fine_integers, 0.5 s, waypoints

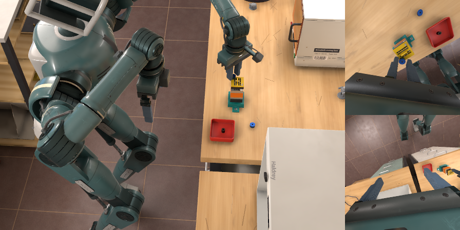R 320 -206 372, 0 0 -100, 0 100 0, 110. L 496 139 127, 0 0 -100, -65 -76 0, 22. Base. Camera 586 -1044 1448, -15 59 -79, 98 20 -4
31971,-20632,37245,13,31412,42,11000,49629,13861,12697,29433,-10938,-64,2199,0,0,0

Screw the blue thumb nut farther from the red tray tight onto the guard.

31953,-20654,37235,12,31412,41,11000,49636,13891,12399,31240,2980,-57,2199,14,-5,-2
